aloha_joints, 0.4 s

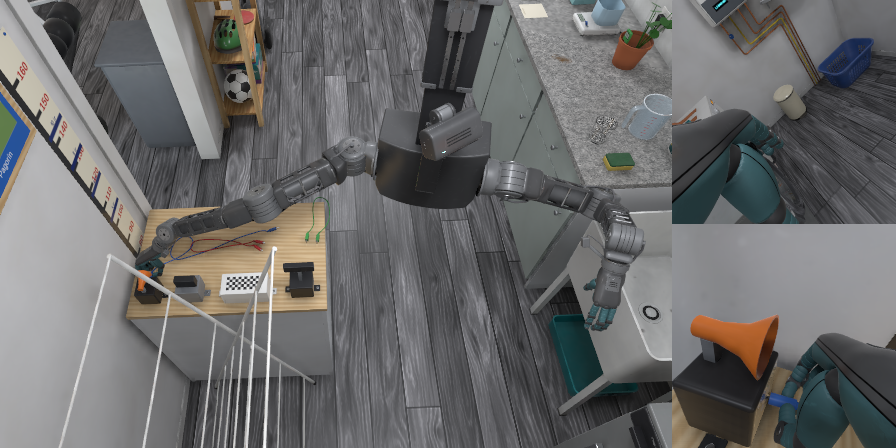R joints 86 43 126 41 -78 -34 -20, 447 -892 29, 37 8 -93, 22 -98 0, 0, tips 15 37 106, 19 56 108, 6 45 62, -10 43 56. L joints -30 67 64 124 80 -91 13, 383 492 285, 0 0 -100, -100 0 0, 96, tips 15 12 123, 21 -106 124, 4 -106 125, -13 -107 122. Torso joints 311. Base. Camera 1053 -49 1524, -54 -14 -83, -22 98 -2
[-0.522, 1.171, 1.112, 2.166, 1.398, -1.586, 0.229, 1.00, 0.015, 0.012, 0.123, 0.021, -0.106, 0.124, 0.004, -0.106, 0.125, -0.013, -0.107, 0.122, 1.501, 0.759, 2.197, 0.711, -1.361, -0.588, -0.347, 0.00, 0.015, 0.037, 0.106, 0.019, 0.056, 0.108, 0.006, 0.045, 0.062, -0.010, 0.043, 0.056, 0.311, 0.000, 0.000, 0.000]

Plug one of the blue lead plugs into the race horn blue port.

[-0.522, 1.175, 1.111, 2.162, 1.398, -1.584, 0.228, 1.00, 0.015, 0.012, 0.123, 0.021, -0.106, 0.124, 0.004, -0.106, 0.125, -0.013, -0.107, 0.122, 1.500, 0.739, 2.178, 0.722, -1.376, -0.579, -0.314, 0.00, 0.017, 0.045, 0.102, 0.021, 0.048, 0.104, 0.006, 0.045, 0.063, -0.010, 0.043, 0.056, 0.311, 0.000, 0.000, 0.000]
